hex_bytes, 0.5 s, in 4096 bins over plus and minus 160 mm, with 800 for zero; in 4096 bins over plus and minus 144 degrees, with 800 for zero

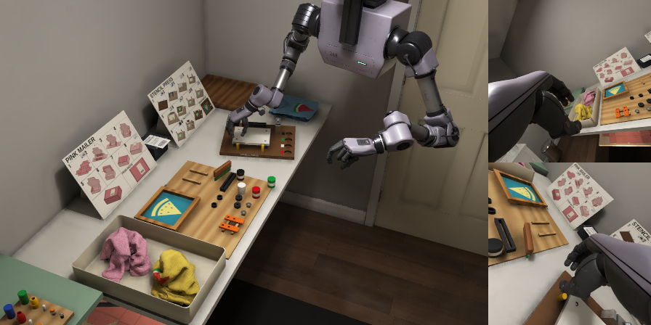R -18 1311 2030, -4 100 -2, -99 -4 -16, 29, tips 15 25 124, 22 69 126, 5 69 125, -11 40 66, -27 38 60. L 327 1039 1436, -54 84 -1, 84 54 2, 40, tips 15 -19 124, 23 -74 126, 5 -74 125, -11 -40 66, -27 -38 59. Base. Camera 1450, 1 59 81, 100 -1 0

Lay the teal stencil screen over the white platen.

800800800800800800B1B800800800800800800800800800800800800800800800800800800800800800956800800800800800800800800800800800800800800800D5DBE8800
